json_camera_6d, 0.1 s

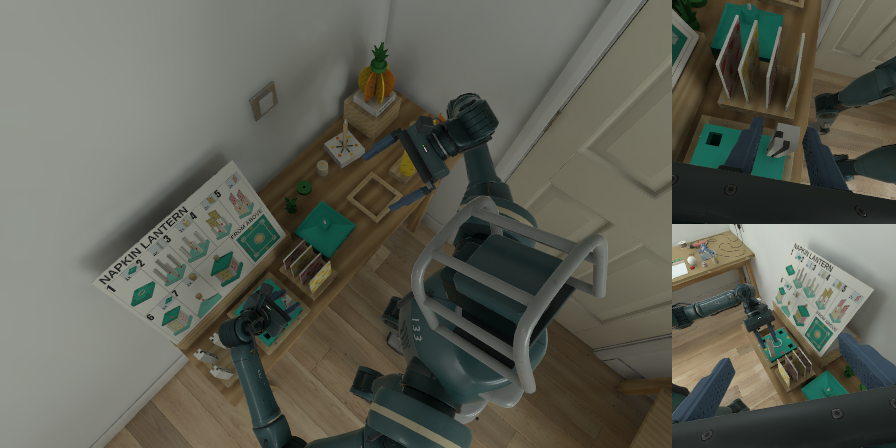R 93 -88 847, -79 49 37, -42 -87 24, 110. L -126 201 1113, 45 -18 88, 75 61 -26, 42. Base. Camera 1247, 1 -39 -92
{"right": {"position": [0.093, -0.088, 0.847], "rotation": [-0.443, -0.036, -0.896, -0.422, -0.873, 0.244], "gripper": 0.110}, "left": {"position": [-0.126, 0.201, 1.113], "rotation": [0.490, -0.771, -0.407, 0.747, 0.612, -0.259], "gripper": 0.042}, "base": [0.000, 0.000, 0.000]}

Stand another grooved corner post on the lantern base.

{"right": {"position": [0.093, -0.088, 0.847], "rotation": [-0.443, -0.036, -0.896, -0.422, -0.873, 0.244], "gripper": 0.110}, "left": {"position": [-0.126, 0.197, 1.103], "rotation": [0.490, -0.770, -0.408, 0.747, 0.612, -0.259], "gripper": 0.042}, "base": [0.000, 0.000, 0.000]}
